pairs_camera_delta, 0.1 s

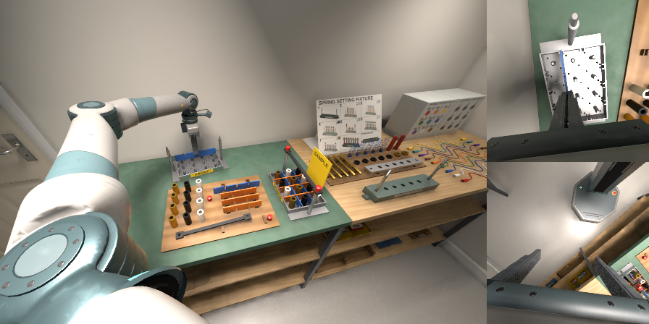R 454 174 218, 0 78 63, -80 -38 47, 128. L -243 -53 899, -3 79 62, 38 58 -72, 3. Base. Head 37 39. Camera 602, 0 -78 -63

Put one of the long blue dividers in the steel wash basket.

R: position x=+0 y=+0 z=+0 rotation rx=+0.1 ry=+0.0 rz=+0.0 | L: position x=+0 y=+5 z=+5 grip=-3 | base forward=+0 left=+0 turn_left=+0.0
